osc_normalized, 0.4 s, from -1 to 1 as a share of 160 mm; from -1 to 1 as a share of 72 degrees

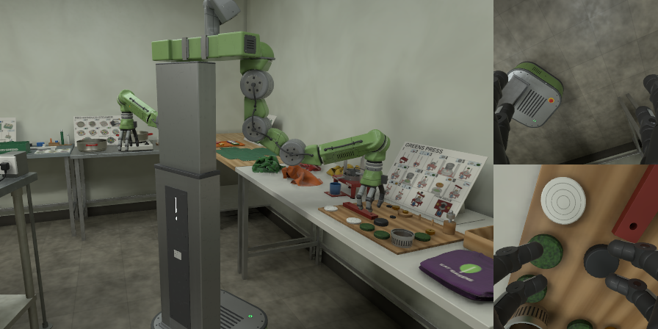R 267 -607 79, 0 1 -100, 100 -3 0, 58, tips 18 -37 137, 18 37 137, -18 37 137, -18 -37 137. L 4 617 202, 0 0 -100, 81 59 0, 126, tips 18 74 147, 18 -74 147, -18 -74 147, -18 74 147. Base. Camera -1033 -1099 530, 74 63 -22, 65 -76 1

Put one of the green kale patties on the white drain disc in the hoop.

[-0.242, -0.072, -0.222, -0.002, 0.000, -0.137, 0.09, 0.000, 0.000, 0.000, 0.000, 0.000, 0.000, 0.000, 0.000, 0.000, 0.000, 0.000, 0.000, -0.002, -0.001, 0.001, 0.000, 0.000, 0.000, -1.00, 0.000, 0.000, 0.000, 0.000, 0.000, 0.000, 0.000, 0.000, 0.000, 0.000, 0.000, 0.000, 0.000, 0.000, 0.000]
